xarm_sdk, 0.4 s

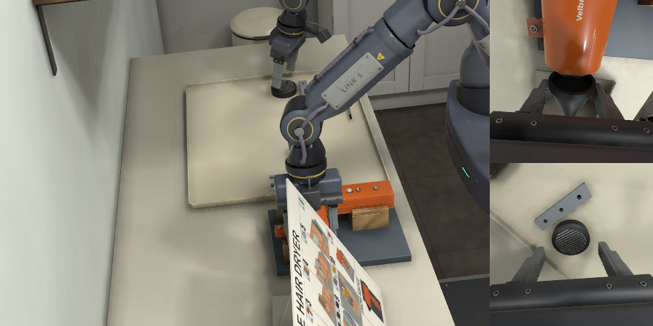R 485 -431 814, 17 -9 -98, 49 87 1, 78. L 506 240 863, -1 18 -98, -100 0 1, 63. Base. Camera 617 1322 1810, -1 -81 -58, -99 7 -9
right.set_servo_cartesian([485.0, -430.8, 814.4, 179.7, 11.4, 150.4])
right.set_gripper_position(602)
left.set_servo_cartesian([505.8, 240.3, 863.1, 179.6, 10.6, -90.1])
left.set_gripper_position(485)
base.move(0.0, 0.0, 0.0)

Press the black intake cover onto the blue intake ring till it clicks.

left.set_servo_cartesian([505.7, 239.4, 835.5, 179.7, 10.5, -90.1])
left.set_gripper_position(404)
